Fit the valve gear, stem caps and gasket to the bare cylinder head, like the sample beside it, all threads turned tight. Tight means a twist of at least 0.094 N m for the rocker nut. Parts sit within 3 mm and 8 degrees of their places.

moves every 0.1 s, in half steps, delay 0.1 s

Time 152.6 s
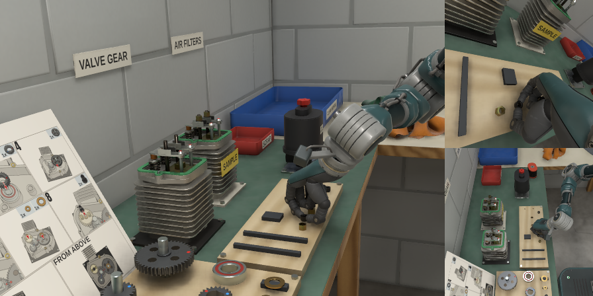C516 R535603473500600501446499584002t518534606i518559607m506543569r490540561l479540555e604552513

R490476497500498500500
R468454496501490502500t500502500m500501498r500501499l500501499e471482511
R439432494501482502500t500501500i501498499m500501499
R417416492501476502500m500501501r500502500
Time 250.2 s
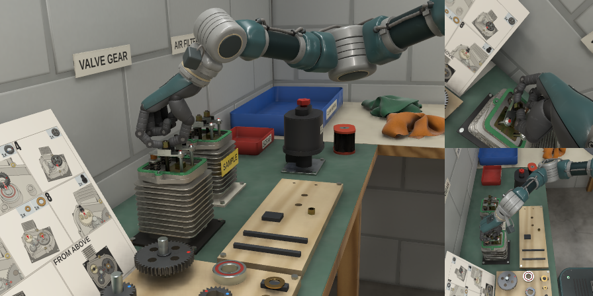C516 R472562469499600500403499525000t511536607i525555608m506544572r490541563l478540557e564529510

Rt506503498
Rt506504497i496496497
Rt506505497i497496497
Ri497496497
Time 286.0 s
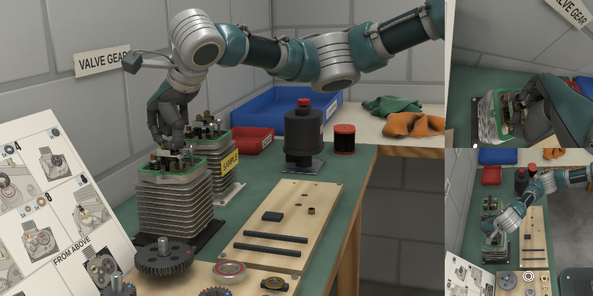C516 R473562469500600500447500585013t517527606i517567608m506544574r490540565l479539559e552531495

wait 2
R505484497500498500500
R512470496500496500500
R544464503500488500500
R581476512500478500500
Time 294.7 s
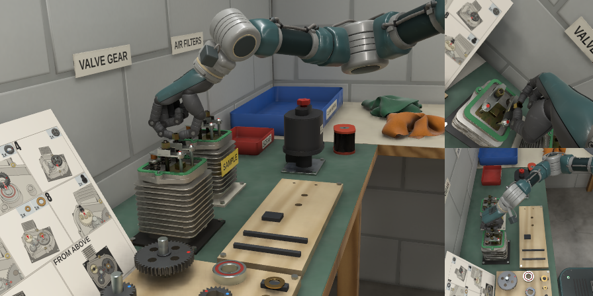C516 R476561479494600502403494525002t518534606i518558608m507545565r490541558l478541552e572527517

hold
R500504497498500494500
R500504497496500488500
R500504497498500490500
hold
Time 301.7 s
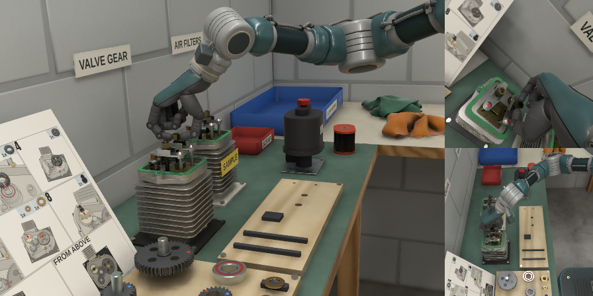C516 R476562479500600500403500525007t518532606i519562607m507545572r490541564l478540558e571526516

Rt490502500i509496500
Rt494503499i505495499
Rt499504499i500494499
Rt503506498i496493498
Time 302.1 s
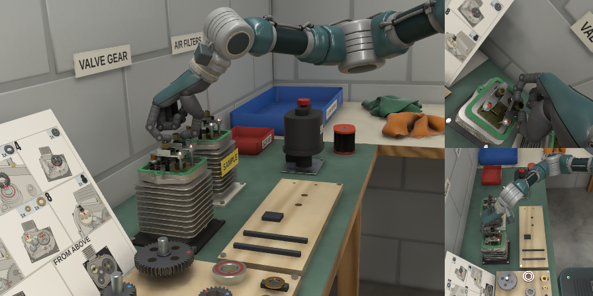C516 R476562479500600500403500525003t508534606i528558607m507545572r490541564l478540558e571526516

Rt505507499i496493498
Rt504504499i496496498
Rt505503499
Ri496497498
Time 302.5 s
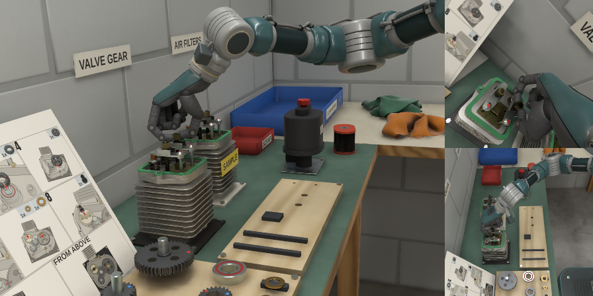C516 R476562479500600500403500525000t510537606i526555607m507545572r490541564l478540558e571526516

Rt506503498
Rt506503498i497496497
Rt506504498i496496498
Rt506504498
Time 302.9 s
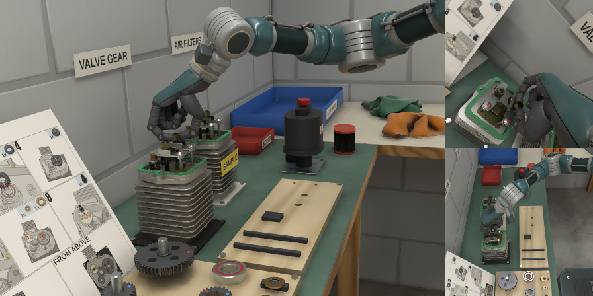C516 R476562479500600500403500525001t514535606i522557608m507545572r490541564l478540558e571526516

Rt506504498
hold
Rt502499499i499502499
Rt501498499i499505499
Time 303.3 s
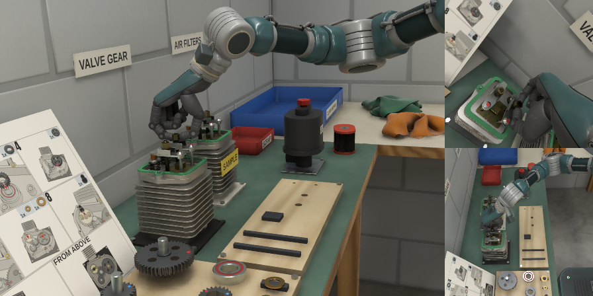C516 R477562480500600500403500525002t518534606i518557608m507545572r490541564l478540558e571526516

hold
Rt497499500i503502500
Rt492501500i507499500
Rt490502500i510497500
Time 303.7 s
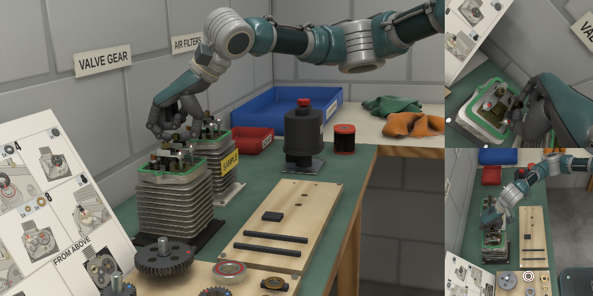C516 R476562479500600500403500525007t517532606i520562607m507545572r490541564l478540558e571526516

Rt492503500i507496500
Rt497503499i502495499
Rt502505499i498494499
Rt505507498i496493498
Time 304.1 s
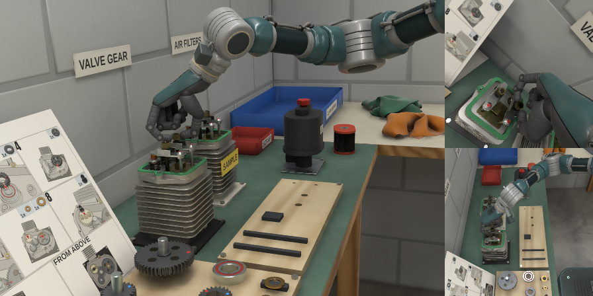C516 R476562479500600500403500525001t508535606i528557607m507545572r490541564l478540558e571526516

Rt505505499
Ri497496498
Rt504503499i496496498
Rt505503499i496497498
Rt506503498i496497497
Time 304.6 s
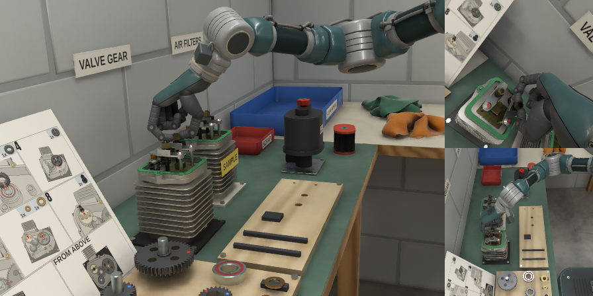C516 R476562479500600500403500525000t511537606i525555607m507545572r490541564l478540558e571526516

Rt506503498i496496498
Rt506504497
Rt506504498i498496498
hold
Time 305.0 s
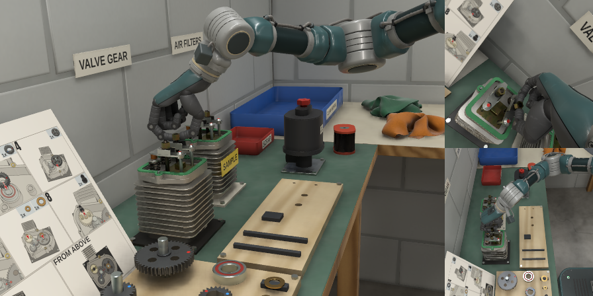C516 R476562479500600500403500525001t515535606i520557608m507545572r490541564l478540558e571526516

Rt502499499i499501499
Rt502498499i499504499
Rt501498499i499504499
Rt499499500i502503500
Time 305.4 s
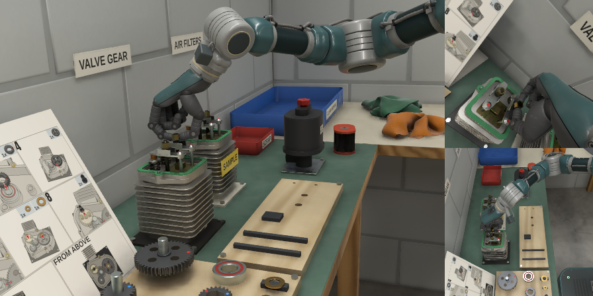C516 R476562479500600500403500525004t518533606i518559607m507545572r490541564l478540558e571526516

Rt494500500i506501500
Rt490501500i509498500
Rt490502500i508496500
Rt494503500i504495500
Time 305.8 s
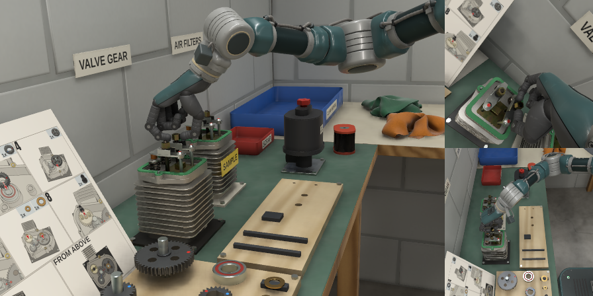C516 R476562479500600500403500525006t514532606i524561607m507545572r490541564l478540558e571526516

Rt500505499i499494499
Rt504507499i496493498
Rt506506499i496494498
hold
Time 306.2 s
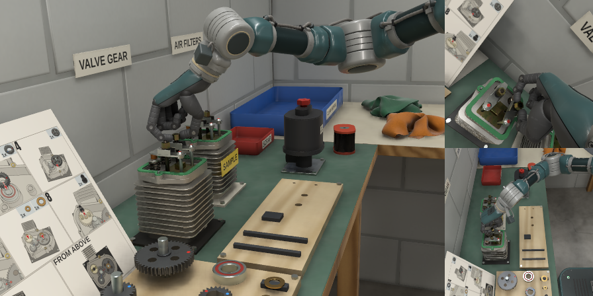C516 R476562479500600500403500525000t509537605i527556607m507545572r490541564l478540558e571526516

Ri497496498
Rt504503498i496496497
Rt505502498
Rt506503498i496496498
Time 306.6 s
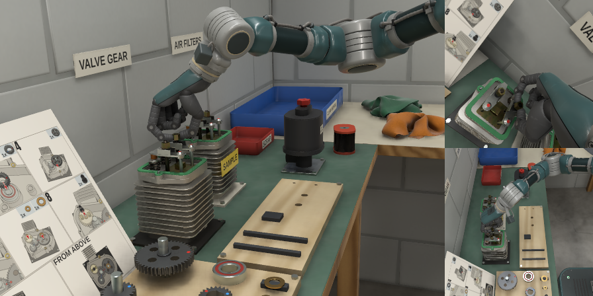C516 R476562479500600500403500525000t511537606i525556608m507545572r490541564l478540558e571526516

Rt506503498i496496498
Rt506504498
hold
Rt503500499i499500499
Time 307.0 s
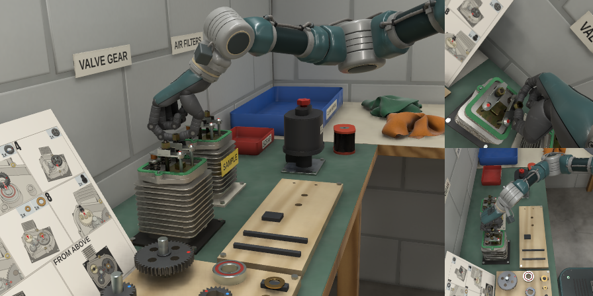C516 R476562479500600500403500525001t516535606i520557608m507545572r490541564l478540558e571526516

Rt502499499i499502499
Rt502498499i499505499
Rt500498499
Rt496499500i504502500
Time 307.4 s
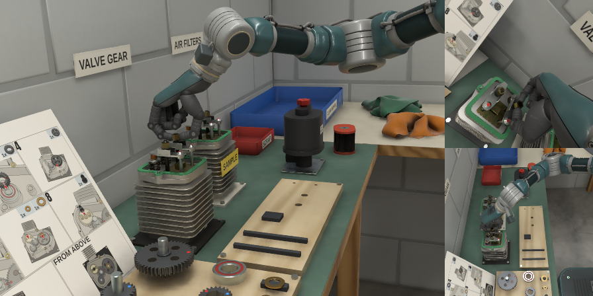C516 R476562479500600500403500525004t519533606i518560607m507545572r490541564l478540558e571526516

Rt491500500i508498500
Rt489502500i509496500
Rt493503500i506495500
Rt498504500i501495500
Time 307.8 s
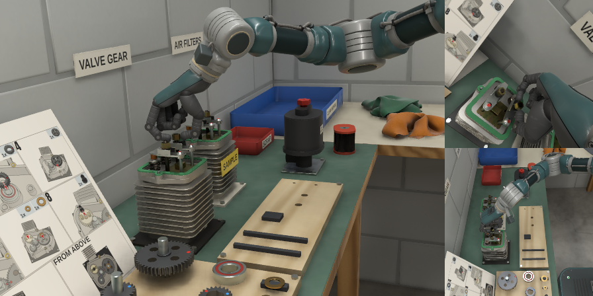C516 R476562479500600500403500525005t511533605i526560607m507545572r490541564l478540558e571526516

Rt503506499i497494498
Rt505507499i496493498
Rt504504499
Rt505503499i497495498
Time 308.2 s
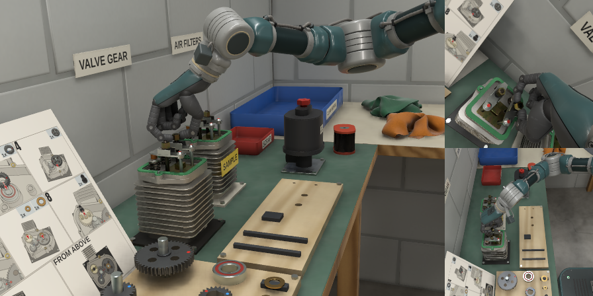C516 R476562479500600500403500525000t510537606i526556607m507545572r490541564l478540558e571526516

Ri496496497
Rt505503498i495496497
Rt505503498i495496497
Rt506503497i496496497
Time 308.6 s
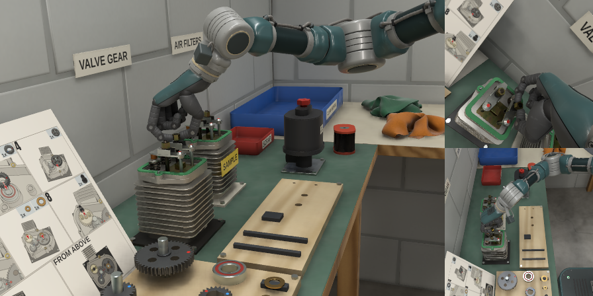C516 R476562479500600500403500525000t512536606i524556608m507545572r490541564l478540558e571526516

Rt506504497
Rt505505498i498495498
Rt504505498
Rt502499500i499501500
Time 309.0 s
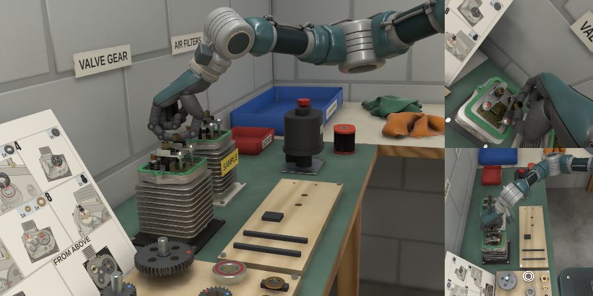C516 R476562479500600500403500525002t517535606i520558608m507545572r490541564l478540558e571526516

Rt502498499i500504499
Rt501498499
Rt497499499i502503499
Rt492500500i506500500
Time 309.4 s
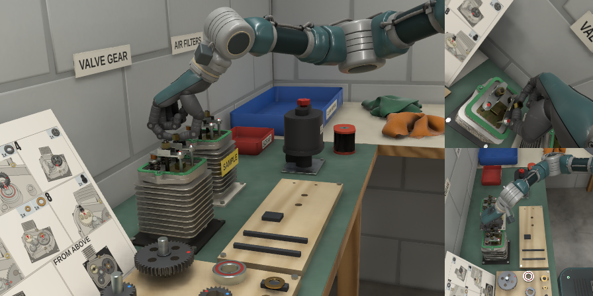C516 R476562479500600500403500525005t519533606i518560607m507545572r490541564l478540558e571526516

Rt489501500i509497500
Rt491502500i508496500
Rt496503500i503495500
Rt501505499i498494499
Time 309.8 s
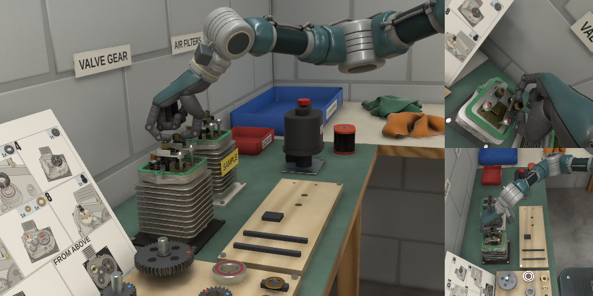C516 R476562479500600500403500525005t510533605i526560607m507545572r490541564l478540558e571526516

Rt505507499i496493498
Rt505505499i496494498
Rt505504499
Rt505503499
